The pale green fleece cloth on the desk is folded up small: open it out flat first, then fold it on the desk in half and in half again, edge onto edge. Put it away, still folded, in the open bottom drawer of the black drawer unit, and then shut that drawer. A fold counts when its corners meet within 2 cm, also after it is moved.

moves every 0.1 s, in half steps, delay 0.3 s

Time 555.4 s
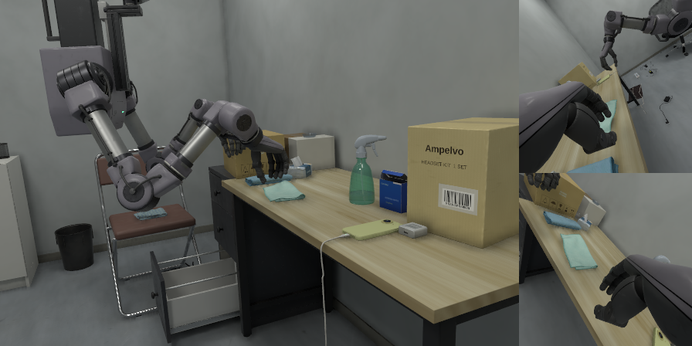C511 R501558541508599512561486578027t515526624i522568625m505569625r487569622l467569610e417558505 L469554635514596475449529581027t515474624i522432625m505431625r487431622l467430609e388564659

R501510569504468502500t500496501i500503501m500501500 L547518484505512504500
R503508570504466502500 L549518485506512505500
R503508570504466502500 L549518485506510505500
R503508570503466504500 L550518483505512504500
R502510567501468503500 L547518484505512504500
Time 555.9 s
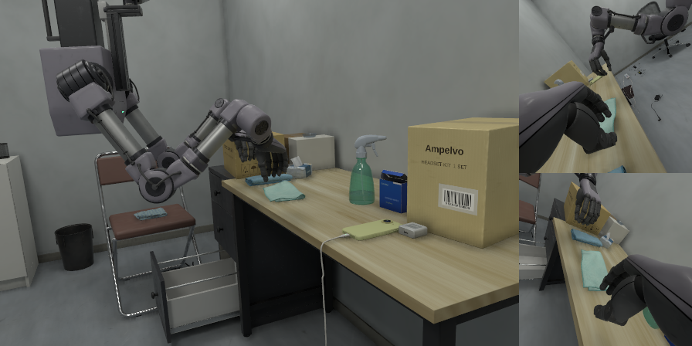C511 R502561559501599516536484592028t515525625i522569625m505568625r487569622l467569610e425557524 L482559631507597478457523587028t515474624i522432626m505432625r487431622l467431609e404559648

R502508558502474501500 L541514488503510504500
R502506543502480501500 L531512490503506504500
R501502522
R499500506500496500500 L504502497
hold
